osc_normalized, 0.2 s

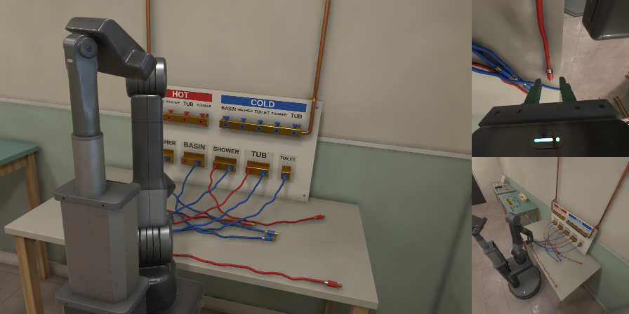R 252 168 855, 0 50 -86, -100 -1 0, 36. Base. Camera -701 -380 1531, 92 19 -34, 23 -97 6

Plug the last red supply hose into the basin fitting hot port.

[0.005, 0.068, -0.114, 0.000, 0.000, 0.000, 0.35, 0.000, 0.000, 0.000]
